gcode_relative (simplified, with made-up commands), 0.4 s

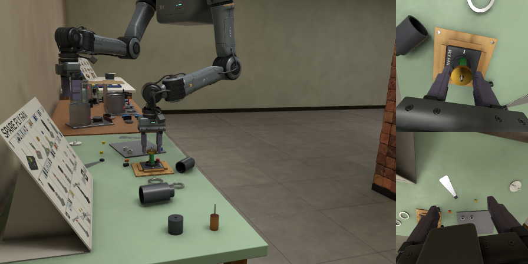R 541 22 259, 0 0 -100, 0 -100 0, 94. L 334 255 77, 0 -1 -100, 94 -35 0, 44. Base. Camera 959 1319 438, -60 -76 -23, -79 61 3

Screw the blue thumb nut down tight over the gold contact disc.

T2 G91 G1 X-0.8 Y-0.3 Z16.9 A0.1 B0.0 C0.2 S44.3
